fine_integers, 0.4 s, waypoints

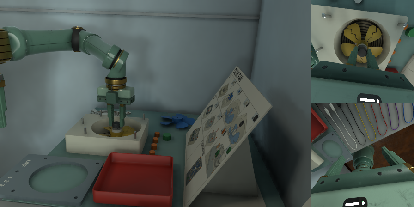R 441 -86 1014, 0 0 -100, 0 -100 0, 110. L 438 398 854, 0 0 -100, 99 12 1, 26. Base. Camera 861 -352 1205, -34 89 -31, 93 37 3
44062,-8613,101387,31407,5,-32,11000,43809,39780,85436,20801,23535,104,2636,0,0,0

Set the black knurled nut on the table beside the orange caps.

44069,-8684,101394,31414,5,-16,11000,47199,39370,88353,23708,20577,17,0,11,-43,0
